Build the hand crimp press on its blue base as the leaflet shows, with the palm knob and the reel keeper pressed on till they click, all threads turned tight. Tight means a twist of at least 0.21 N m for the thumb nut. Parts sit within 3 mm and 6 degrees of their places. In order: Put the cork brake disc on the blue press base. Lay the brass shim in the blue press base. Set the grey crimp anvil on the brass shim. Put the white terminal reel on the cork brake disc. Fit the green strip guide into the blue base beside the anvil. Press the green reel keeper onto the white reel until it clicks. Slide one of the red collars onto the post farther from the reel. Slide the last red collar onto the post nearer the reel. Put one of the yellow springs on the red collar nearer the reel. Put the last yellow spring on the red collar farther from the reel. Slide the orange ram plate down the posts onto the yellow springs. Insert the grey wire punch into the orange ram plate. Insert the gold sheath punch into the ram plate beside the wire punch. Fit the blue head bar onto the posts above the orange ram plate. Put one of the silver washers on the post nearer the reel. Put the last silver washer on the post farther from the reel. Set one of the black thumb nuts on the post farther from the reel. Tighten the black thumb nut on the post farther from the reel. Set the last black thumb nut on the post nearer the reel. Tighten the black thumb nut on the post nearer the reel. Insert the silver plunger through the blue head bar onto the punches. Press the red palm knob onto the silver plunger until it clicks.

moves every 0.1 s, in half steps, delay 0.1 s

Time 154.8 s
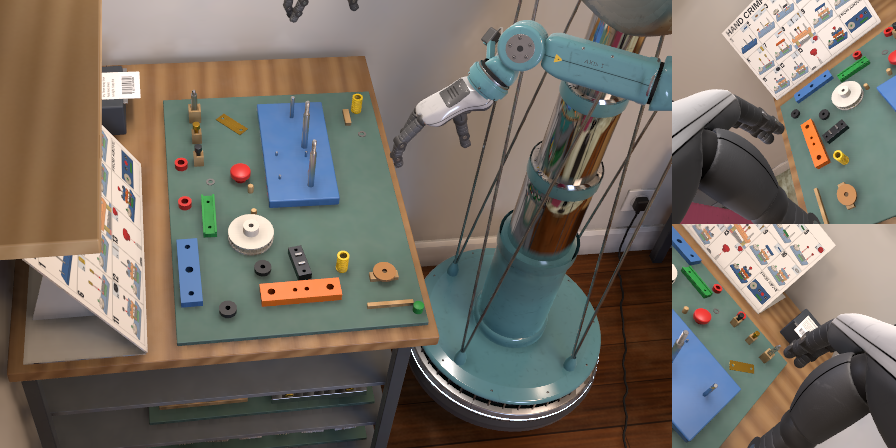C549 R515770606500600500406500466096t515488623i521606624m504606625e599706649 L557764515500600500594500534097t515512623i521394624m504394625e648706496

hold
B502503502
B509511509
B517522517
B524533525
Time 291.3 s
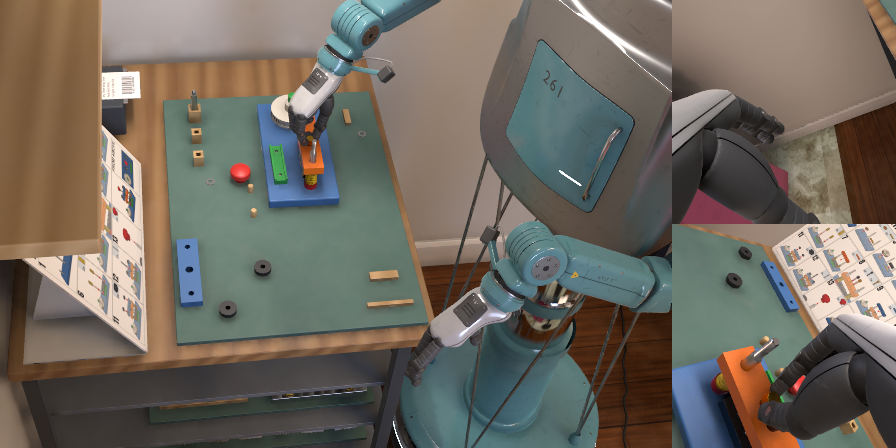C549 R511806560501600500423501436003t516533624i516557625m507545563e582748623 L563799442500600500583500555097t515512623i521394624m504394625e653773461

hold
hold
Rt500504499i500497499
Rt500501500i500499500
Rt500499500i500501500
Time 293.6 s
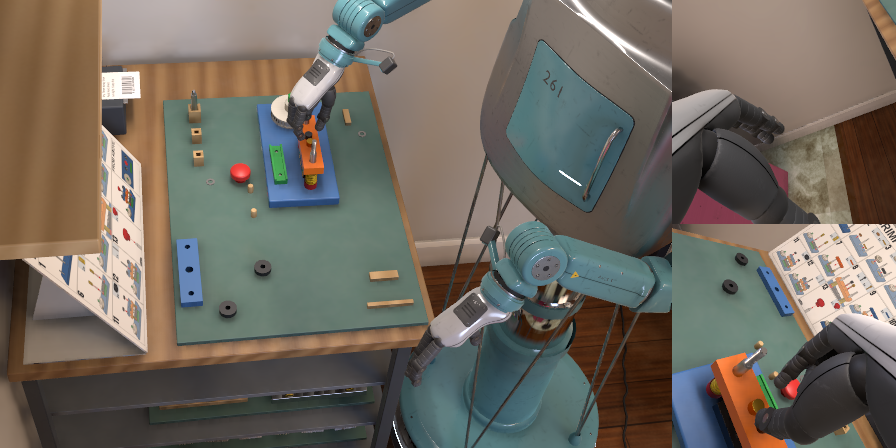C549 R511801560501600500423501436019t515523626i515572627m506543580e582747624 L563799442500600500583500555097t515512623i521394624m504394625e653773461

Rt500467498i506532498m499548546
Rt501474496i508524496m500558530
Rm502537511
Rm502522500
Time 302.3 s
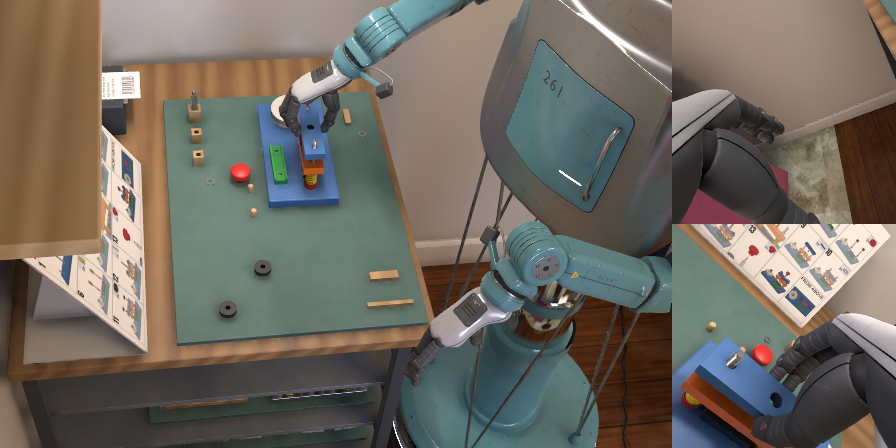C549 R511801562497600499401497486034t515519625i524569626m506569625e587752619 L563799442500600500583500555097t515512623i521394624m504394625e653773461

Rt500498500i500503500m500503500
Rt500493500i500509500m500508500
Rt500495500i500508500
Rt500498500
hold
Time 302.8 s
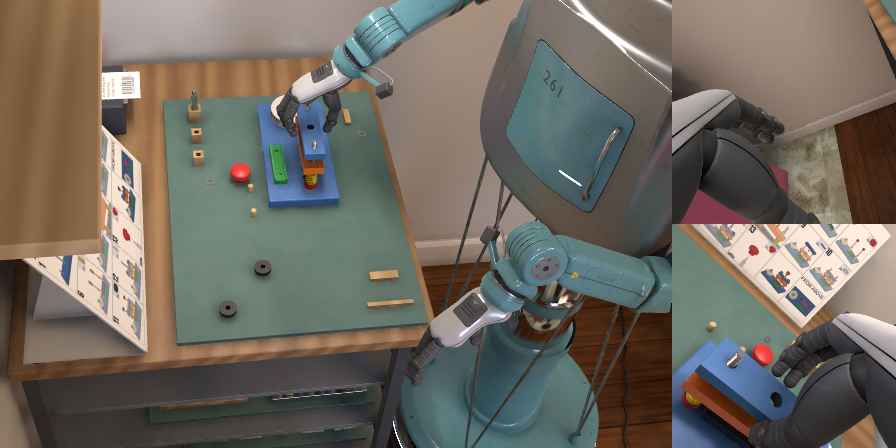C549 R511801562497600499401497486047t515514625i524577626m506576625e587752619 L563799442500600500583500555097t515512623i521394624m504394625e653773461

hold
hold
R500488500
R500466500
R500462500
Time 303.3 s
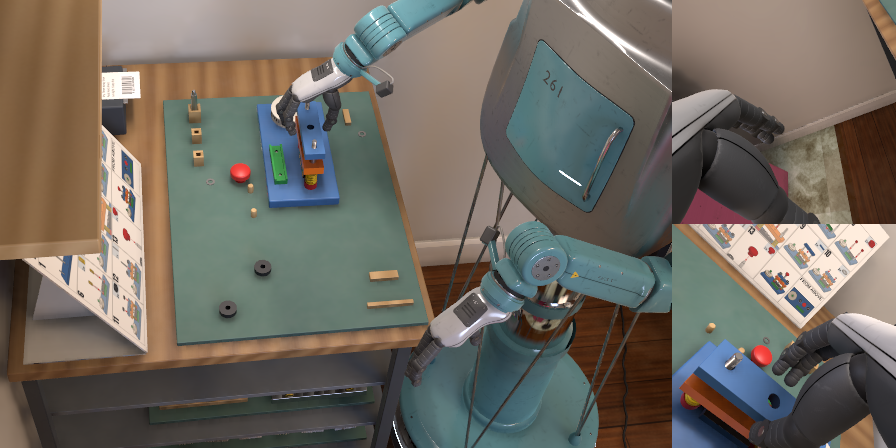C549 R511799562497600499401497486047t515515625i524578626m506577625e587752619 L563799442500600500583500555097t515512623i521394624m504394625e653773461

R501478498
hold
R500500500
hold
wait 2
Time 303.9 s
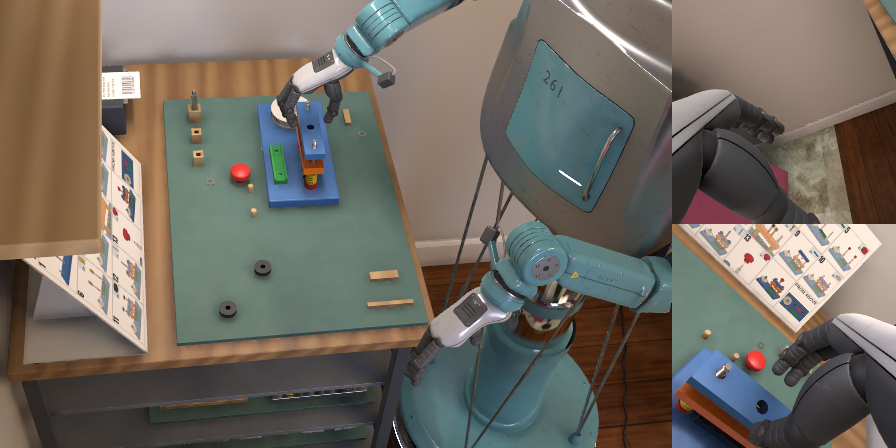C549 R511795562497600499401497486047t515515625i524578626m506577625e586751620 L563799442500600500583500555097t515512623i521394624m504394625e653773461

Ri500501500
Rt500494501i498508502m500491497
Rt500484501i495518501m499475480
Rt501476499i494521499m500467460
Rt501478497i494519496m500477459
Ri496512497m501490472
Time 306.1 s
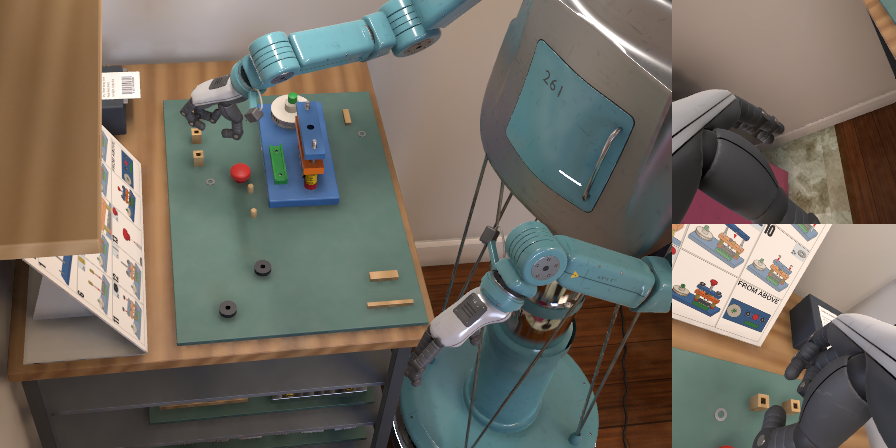C549 R468807554501600500406501535018t516523606i517569608m506543575e552762586 L563799442500600500583500555097t515512623i521394624m504394625e653773461

R502606501t500502500
R503592503t500501500i500498499
R503572500t500505499i501494498m500500497
R503548500t501500500i500499500m500501500
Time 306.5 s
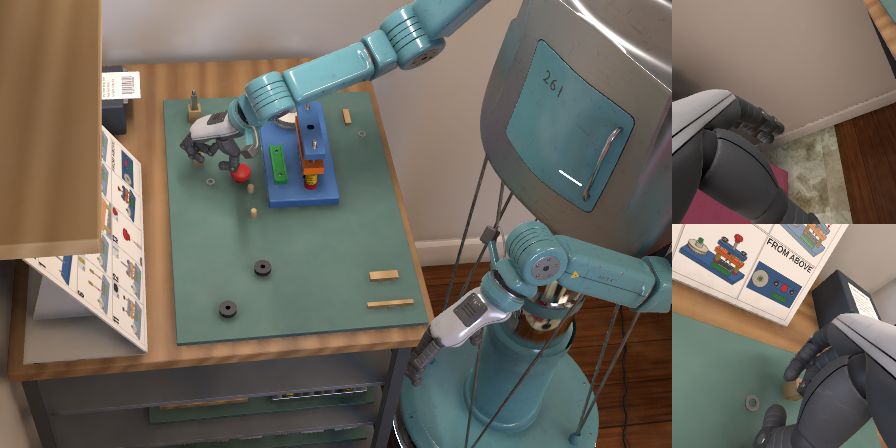C549 R468824554501600500406501535016t517525606i517567608m506543574e553763583 L563799442500600500583500555097t515512623i521394624m504394625e653773461

Rt501501500i500501500
Rm500500502
hold
hold
R496510499
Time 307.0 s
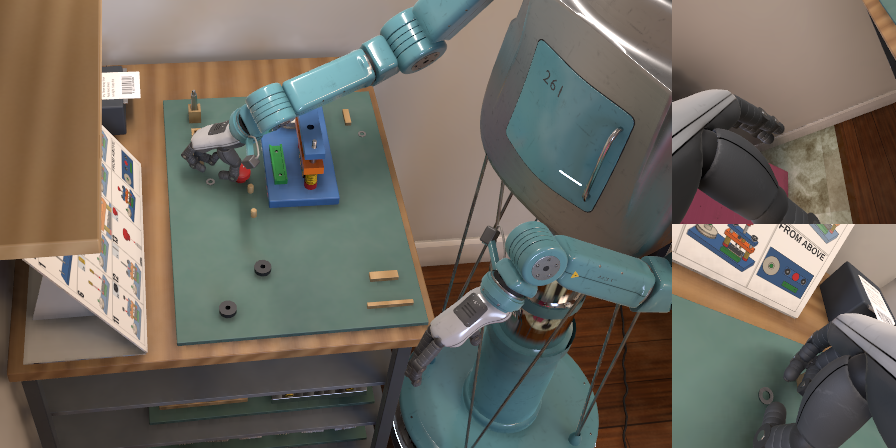C549 R468828554500600500406500535014t517526606i517567607m506544575e553764581 L563799442500600500583500555097t515512623i521394624m504394625e653773461

R493518499
R494526498
R497528500
R500518500
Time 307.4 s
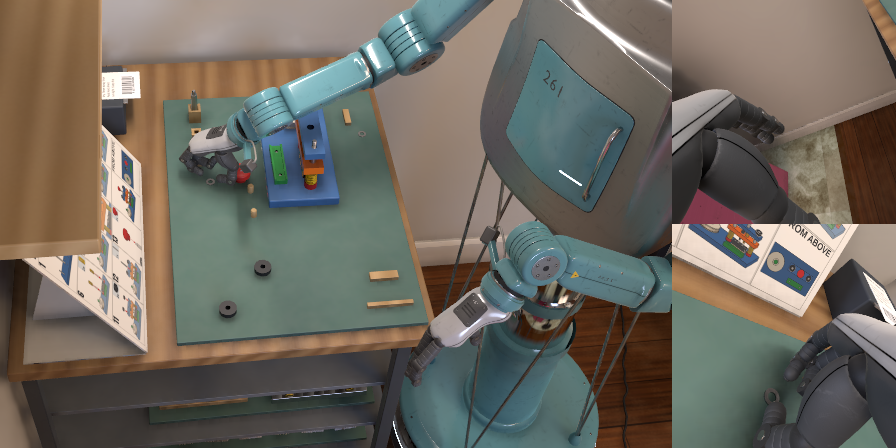C549 R467832554501600500406500535014t517526606i517567607m506543575e552764578 L563799442500600500583500555097t515512623i521394624m504394625e653773461

hold
R501504498i500501501
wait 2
Rt500505500i500496501
hold
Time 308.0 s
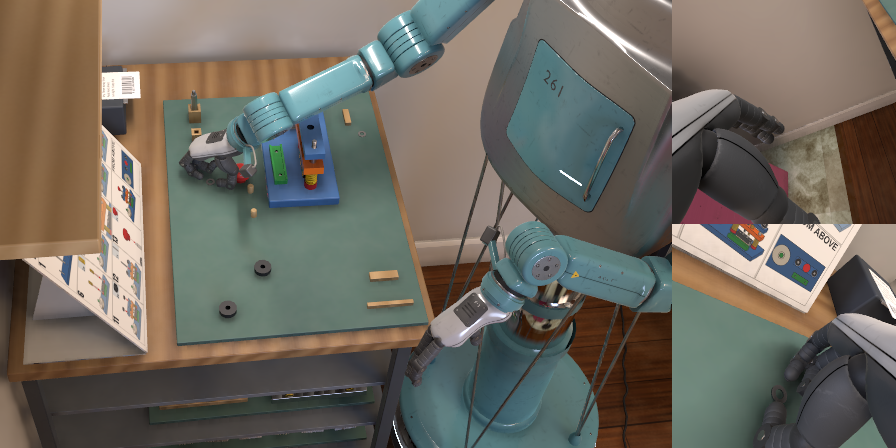C549 R467833554500600500406500535014t517526606i518567607m506543575e552764578 L563799442500600500583500555097t515512623i521394624m504394625e653773461

hold
Ri500495500
Rt500502500
Ri500495500
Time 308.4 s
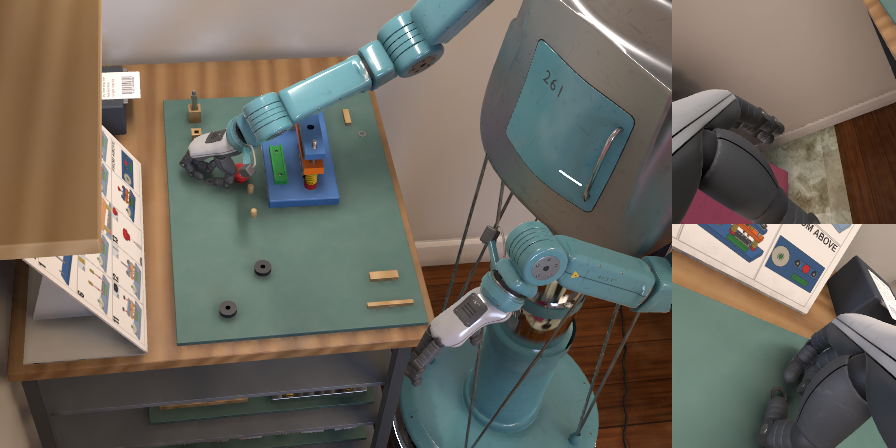C549 R466833554500600500406500535008t517531606i518564607m506543575e552764578 L563799442500600500583500555097t515512623i521394624m504394625e653773461

R503504500t500502500i500495500
Rt500502500
Rt500503500i500495500
Rt500503500
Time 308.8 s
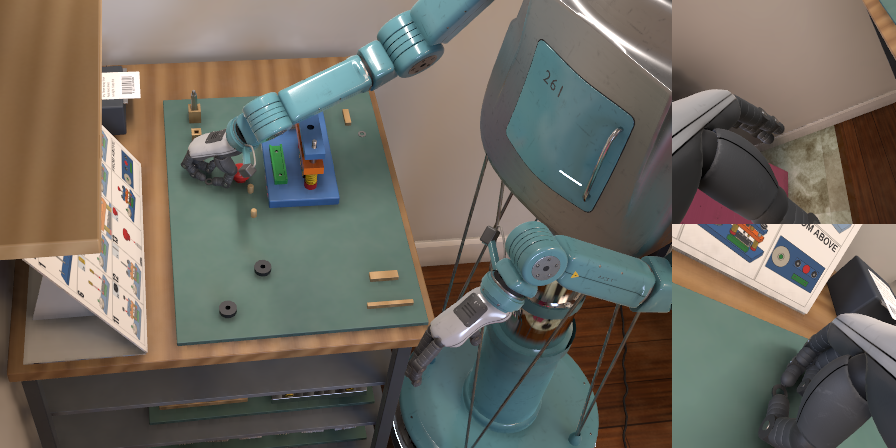C549 R466833554500600500406500535003t517533606i518560608m506543575e552764578 L563799442500600500583500555097t515512623i521394624m504394625e653773461

Rt500501500i500499500
Rt500500499i500498499m500500499
Rt501501498i501497498m500500497
hold
R503502500t501503499i501496499m500500497
R503496500t500503499m500500497
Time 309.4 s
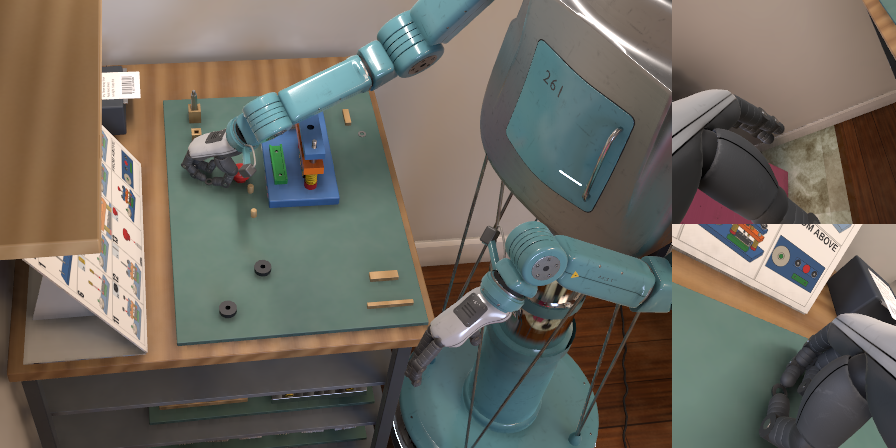C549 R466833554500600500406500535003t518534606i519559607m506543572e552764578 L563799442500600500583500555097t515512623i521394624m504394625e653773461

R503488500m500500497
R500480500m500500497
R500468500m500500497
R500456500e499496520
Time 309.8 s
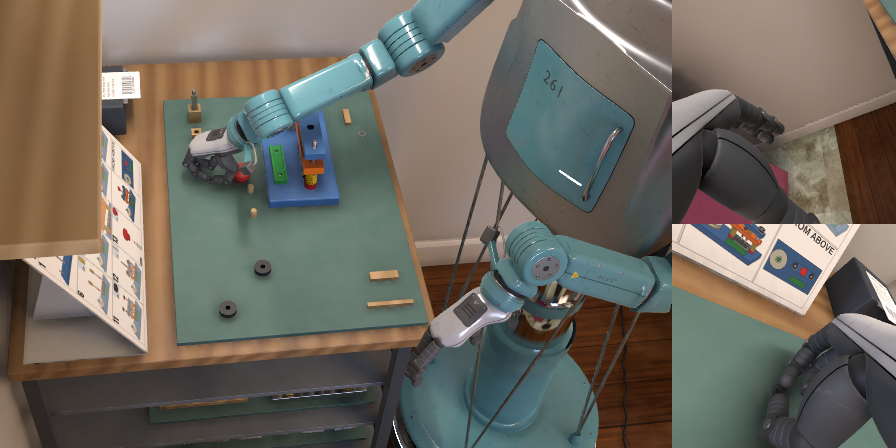C549 R467831554500600500406500535003t518533606i519559608m506543569e553764579 L563799442500600500583500555097t515512623i521394624m504394625e653773461

R502436501m500500497
R503416503
R518414510500490500500
R539426522500472500500m500501499
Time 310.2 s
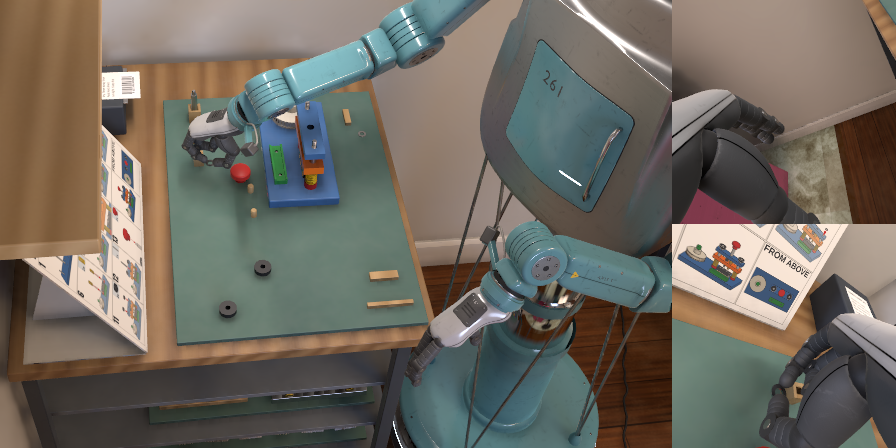C549 R467818554500600500406500535003t518533606i519559608m506543566e553763584 L563799442500600500583500555097t515512623i521394624m504394625e653773461

R559442532500454500500
R576456538501444498500
R584466543501438498500e553438629
R587468542498436499500
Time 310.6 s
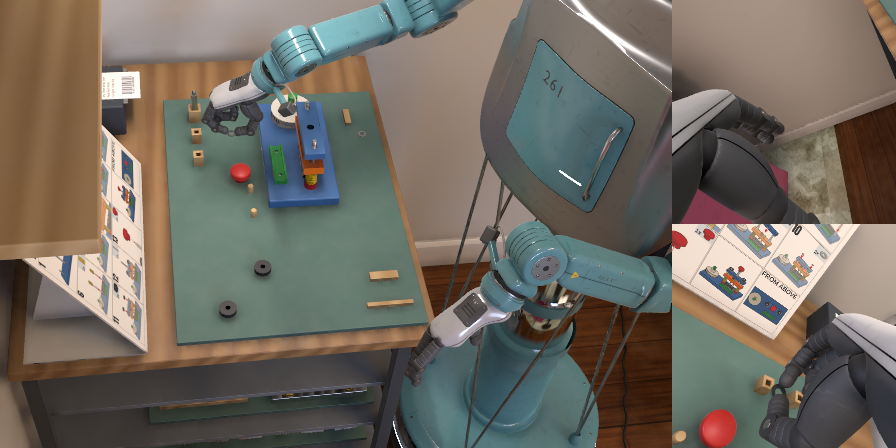C549 R478805560499600501400499507003t518533606i519559608m506544565e561759603 L563799442500600500584500555097t515512623i521394624m504394625e653773461

R589468544498438499500
R587468542498438499500
R583470538500440497500
R575472535500444497500
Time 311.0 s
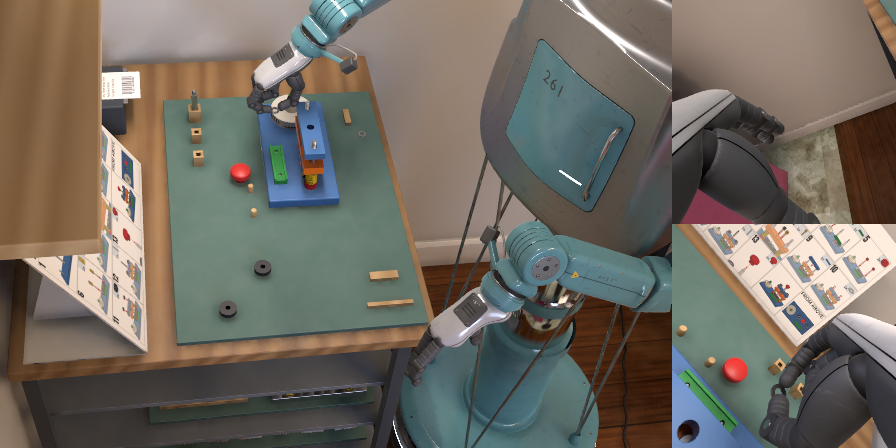C549 R497798569499600500407499462003t518533606i519559608m506544565e572740628 L563799442500600500584500555097t515512623i521394624m504394625e653773461

R555488528500458500500e533438536
R528514516500478500500e525490508
R509524508
R502514501498498499500
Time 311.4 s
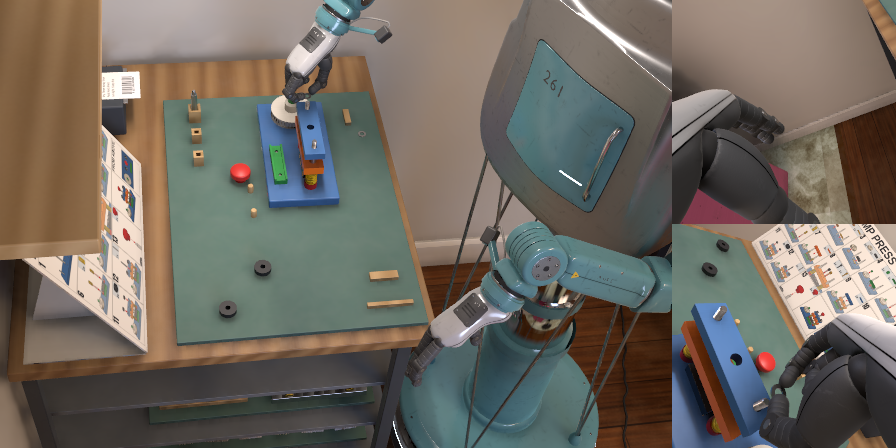C549 R509796575499600501423500437003t518533606i519559608m506544565e579727636 L563799442500600500583500555097t515512623i521394624m504394625e653773461

hold
hold
hold
R499504502
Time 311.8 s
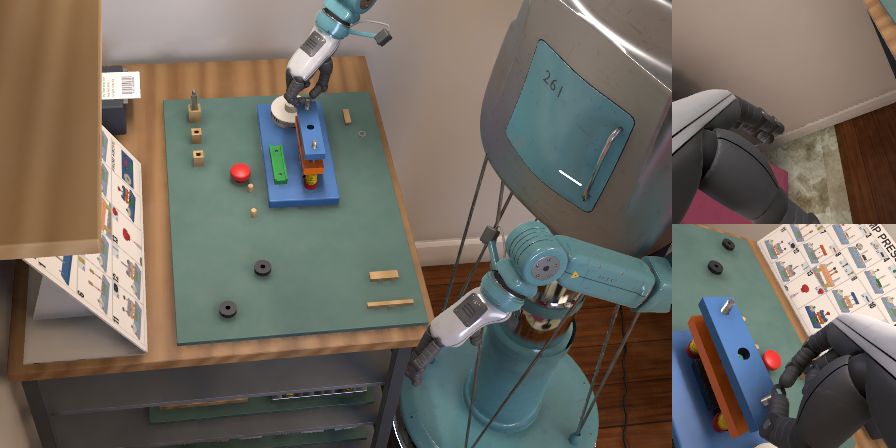C549 R509798575500600500423500436003t518533606i519559608m506544565e578727636 L563799442500600500583500555097t515512623i521394624m504394625e653773461

R497506500
R497506500
R500504500
R500504500
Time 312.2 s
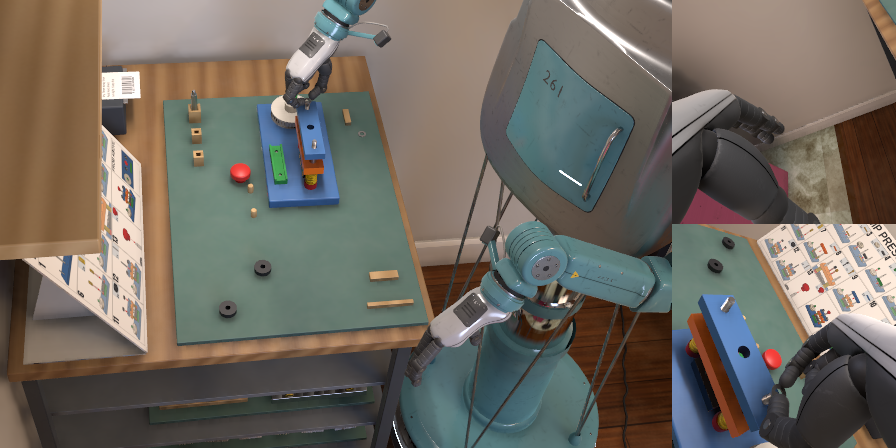C549 R508799575500600500423500436003t518533606i519559608m506544565e578727636 L563799442500600500583500555097t515512623i521394624m504394625e653773461

hold
hold
R501502498
hold
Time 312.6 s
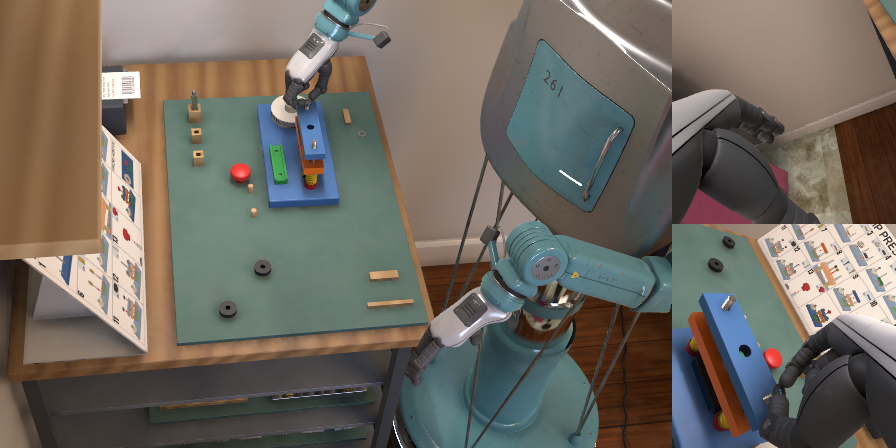C549 R509799575500600500423500436003t518533606i519559608m506544565e578728636 L563799442500600500583500555097t515512623i521394624m504394625e653773461

R502502501
R499502502
R499502502
R500504500
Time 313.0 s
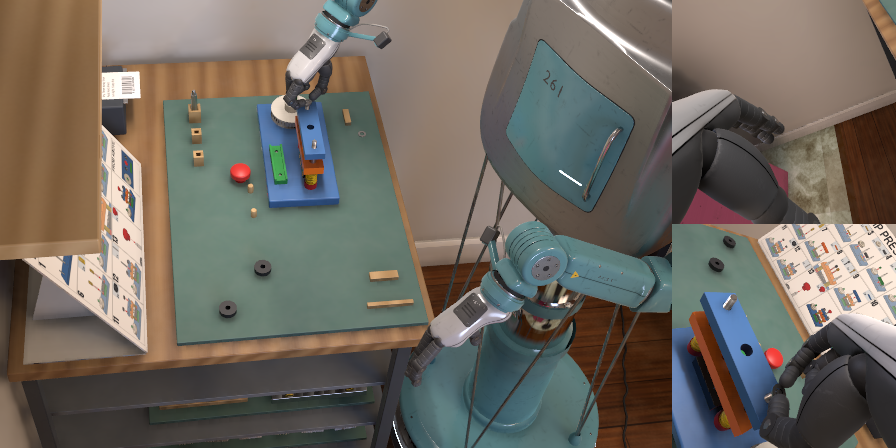C549 R509799575500600500423500436003t517533606i519559608m506544565e578728636 L563799442500600500583500555097t515512623i521394624m504394625e653773461

R500506500
R498510499
R498514499
R500514500
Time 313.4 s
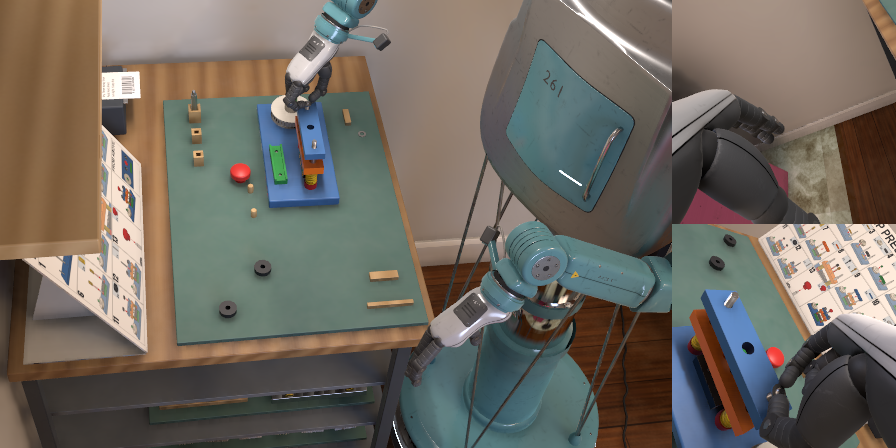C549 R509801575500600500423500436003t517533607i519558608m506544565e578729635 L563799442500600500583500555097t515512623i521394624m504394625e653773461

R500510500
R500506500
hold
hold
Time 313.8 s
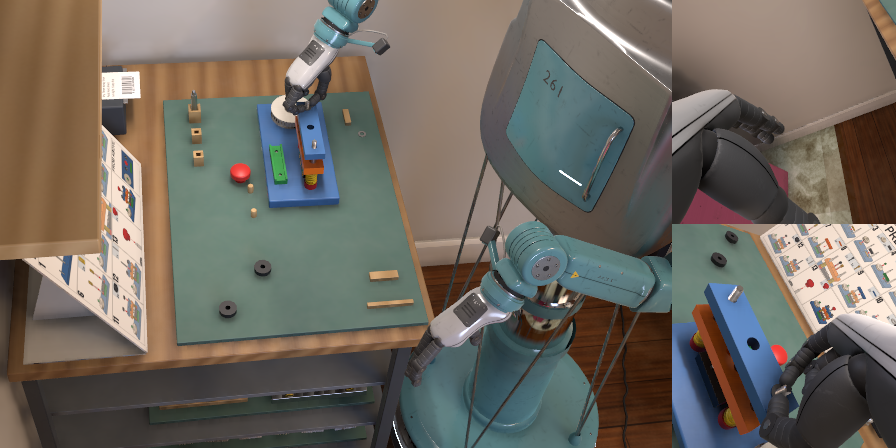C549 R509803575500600500423500436003t517533607i519558608m506544565e578729635 L563799442500600500583500555097t515512623i521394624m504394625e653773461

Rt501502499i500498499
Rt500501500i500500501
Rt500499500i500501500
Rt500498500i500502500
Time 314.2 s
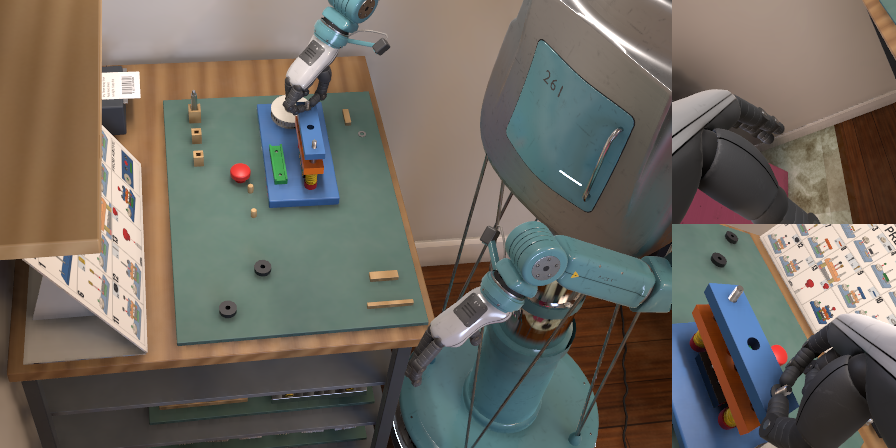C549 R509803575500600500423500436003t518533607i519558608m506544565e578729635 L563799442500600500583500555097t515512623i521394624m504394625e653773461

Rt500497500i500503500
Rt500496500i500504500
Rt499492501i498510500m500499504
Rt499492501i498510500m500500506
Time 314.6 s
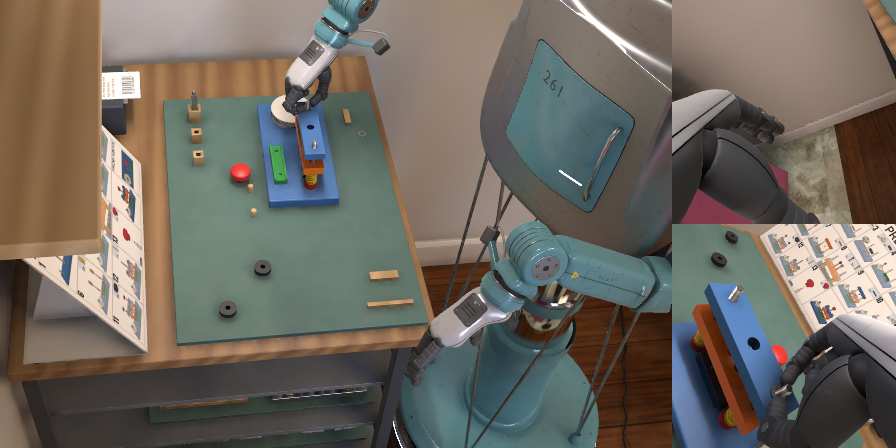C549 R509803575500600500423500436008t518530606i519561607m506544565e578729635 L563799442500600500583500555097t515512623i521394624m504394625e653773461

Rt499493501i498509500m500499507
Rt500496500m500500506
R500488500t500500499i499501501m500500504
R500466500t500503499i500498500
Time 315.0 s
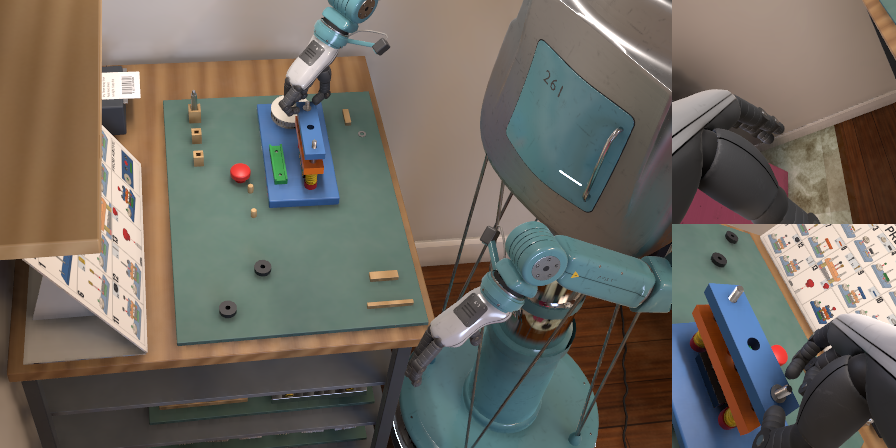C549 R509803575500600500423500436019t517523607i517571607m506543572e578729635 L563799442500600500583500555097t515512623i521394624m504394625e653773461

R515458510500492500500t500505499i500495499m500500497e518474513
R543470526500478500500e541466516
R569492540500464500500t500499500i500500501m500500501e561468515
R581512550500458500500t501500500i500499500m500500502e573480507
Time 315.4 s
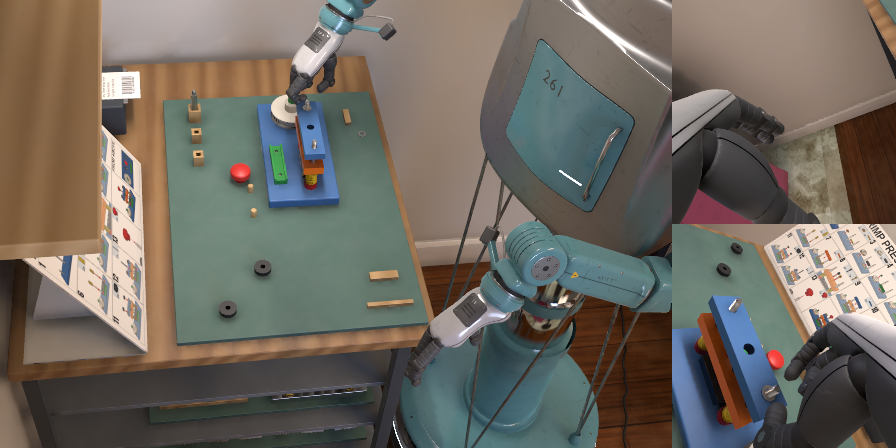C549 R513796577500600500428500431014t517527606i517567607m506544571e582725637 L563799442500600500583500555097t515512623i521394624m504394625e653773461

R584524553500454500500t500499501i500500501m500500503e580500495
R584534553500452500500t500499500i500498499e581522482
R570552544500458500500t500500501i500500501e567550467
R549574531500472500500i500501500e551576452
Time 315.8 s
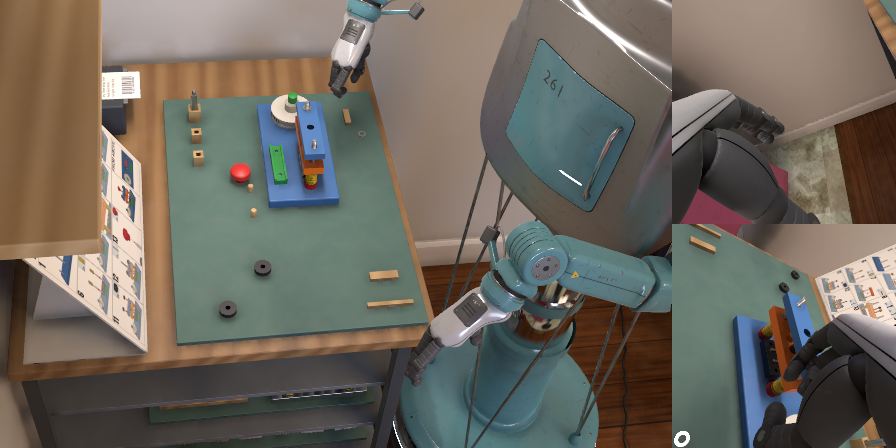C549 R530800588500600500453500412014t517526606i517567607m506543574e599724637 L563799442500600500583500555097t515512623i521394624m504394625e653773461

R528592516500486500500t500501500e531588442
R512600505e506576450
R503588500e490554465
R500568500
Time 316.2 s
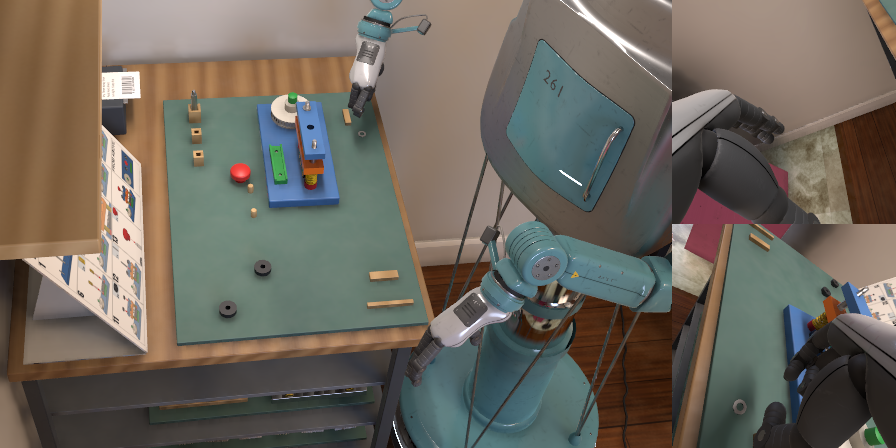C549 R537818592499600499465499406014t517526606i517568608m506543574e606740626 L563799442500600500583500555097t515512623i521394624m504394625e653773461

R500542500
R500518500
hold
hold
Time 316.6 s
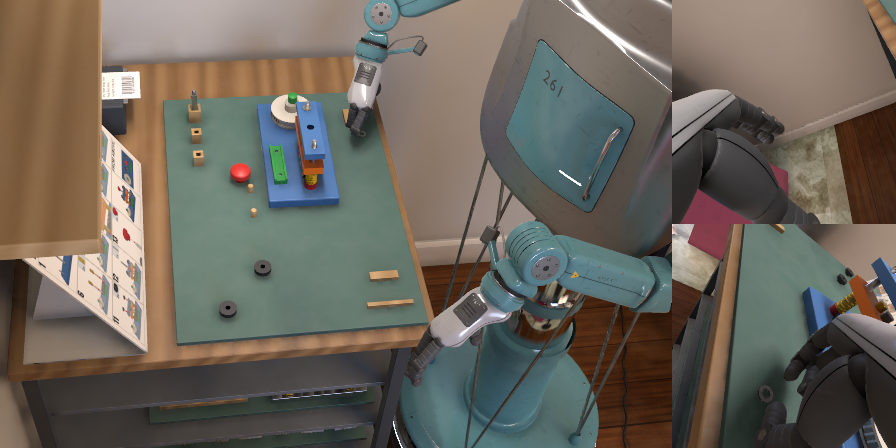C549 R537828592500600500465499406014t517527606i517568608m506543574e604745623 L563799442500600500583500555097t515512623i521394624m504394625e653773461

hold
hold
hold
R499500502
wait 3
R502508494
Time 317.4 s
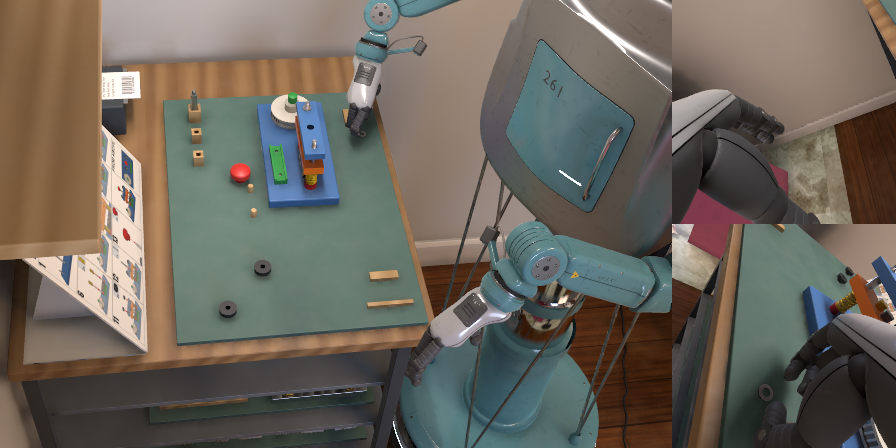C549 R537828593499600500465500406014t517527606i517568608m506543574e604745623 L563799442500600500583500555097t515512623i521394624m504394625e653773461

R502516488
R501524490501500498500
R501528496
R501520498
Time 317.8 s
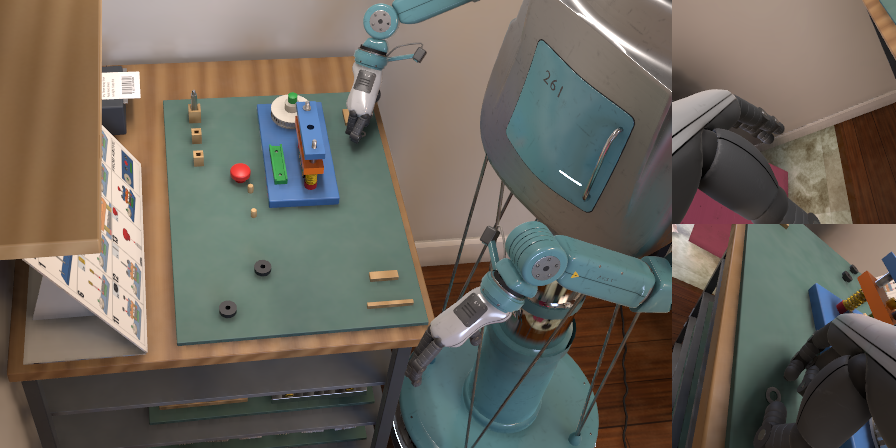C549 R537832591500600500465500406014t517527606i517568608m506543574e603747621 L563799442500600500583500555097t515512623i521394624m504394625e653773461

hold
R502502501i500500501
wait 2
Rt500505500i500496501
hold
Ri500496501
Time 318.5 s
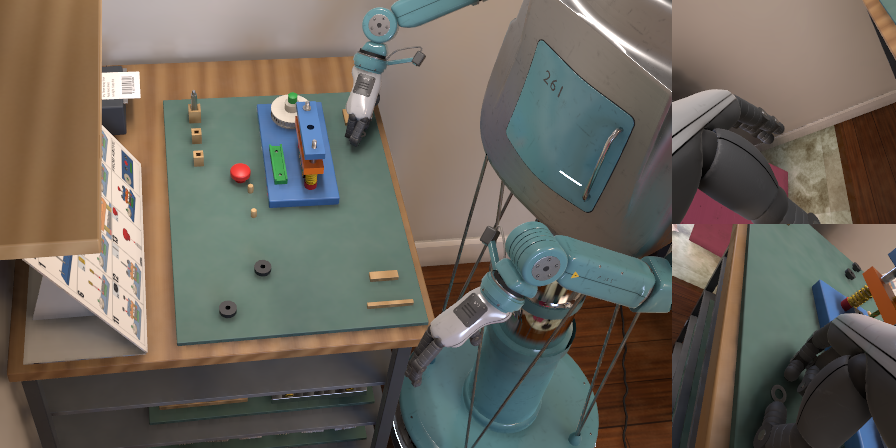C549 R537833591500600500465500406013t517527606i517567607m506543574e602748621 L563799442500600500583500555097t515512623i521394624m504394625e653773461

Ri500495500
hold
Rt500501500i500495500
Rt500502500i500495500
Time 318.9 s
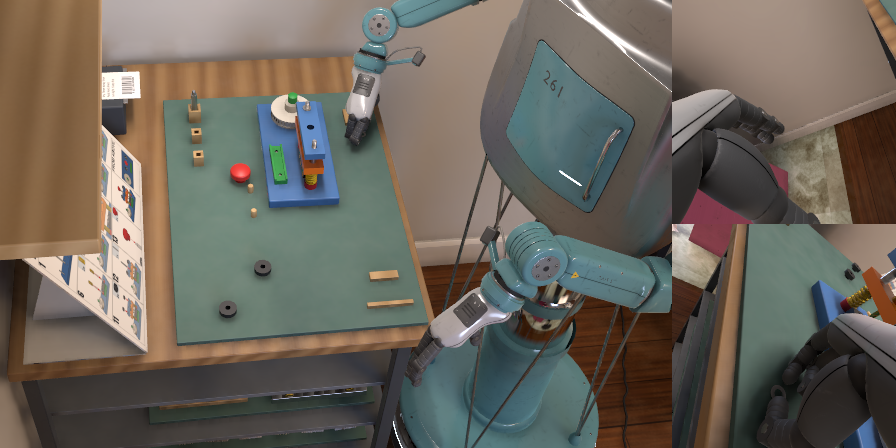C549 R537833591500600500465500406007t517532606i518563607m506543574e602748621 L563799442500600500583500555097t515512623i521394624m504394625e653773461

hold
Rt500503500i500495500
Rt500503500
Ri500497500
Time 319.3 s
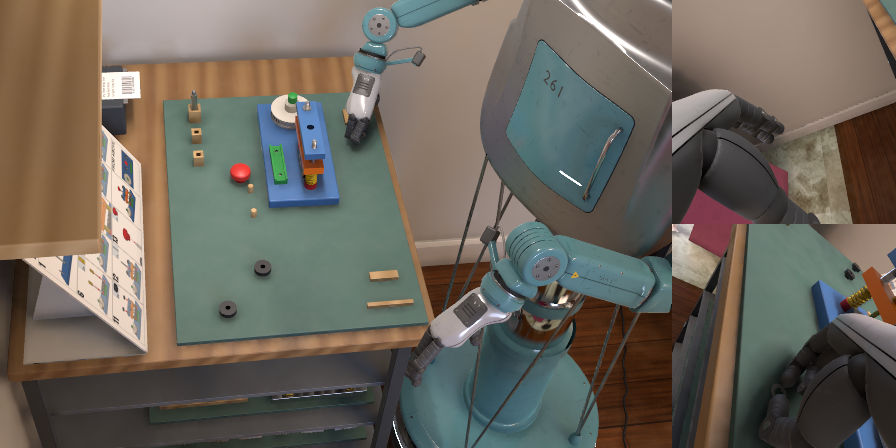C549 R537833590500600500465500406003t517534606i518559608m506543574e602748621 L563799442500600500583500555097t515512623i521394624m504394625e653773461

Rt500500499i500499499
Rt501502498i501497498m500500497
hold
R503500503i501496499m500500497
R503494503m500500497
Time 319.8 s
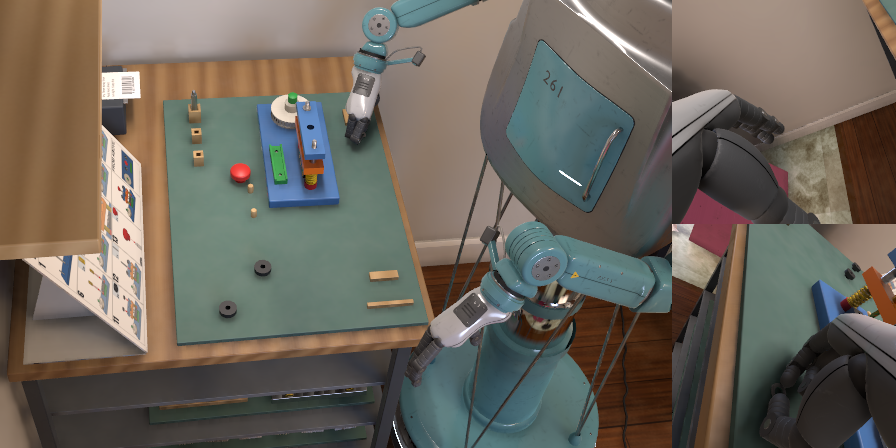C549 R537833591500600500465500406003t518534606i519559607m506544571e602748621 L563799442500600500583500555097t515512623i521394624m504394625e653773461

R502486501m500500497
R500480500t500503499m500500497
R500468500m500500497
R500452500
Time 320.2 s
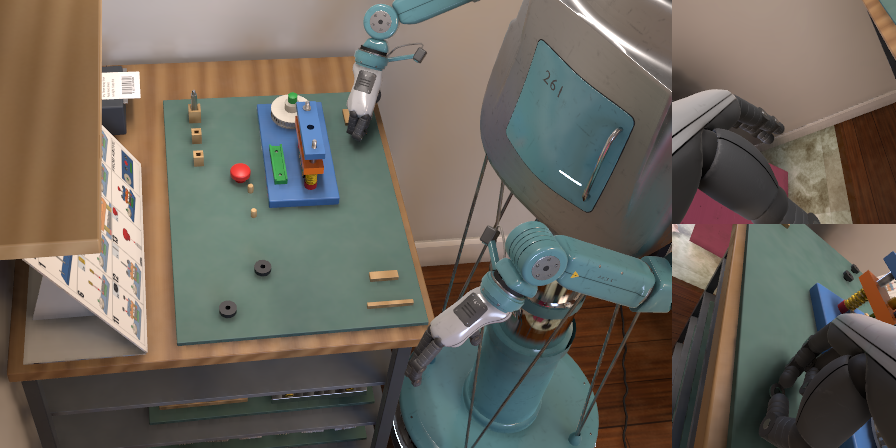C549 R537831591500600500465500406003t518534606i519559608m506544568e603747622 L563799442500600500583500555097t515512623i521394624m504394625e653773461

R495434490500496500500t500504498i500496498m500500497
R484420476500490500500
R470422451500482500500
R457436430498476499500
